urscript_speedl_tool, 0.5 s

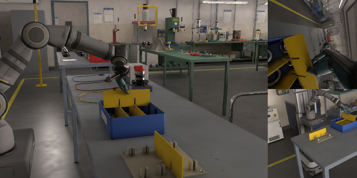R -34 273 1212, 40 89 20, -39 -3 92, 0, tips 13 33 105, 18 46 106, 3 45 106. Base. Camera 416, 0 21 98, 100 1 0

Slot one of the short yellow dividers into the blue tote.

speedl(in_tool([0.003, -0.001, 0.003, 0.01, -0.01, -0.01]), a=5)
rq_move(255)
set_thumb([0.000, 0.000, 0.000])
set_index([0.000, 0.000, 0.000])
set_middle([0.000, 0.000, 0.000])
set_base([0.000, 0.000, 0.000])
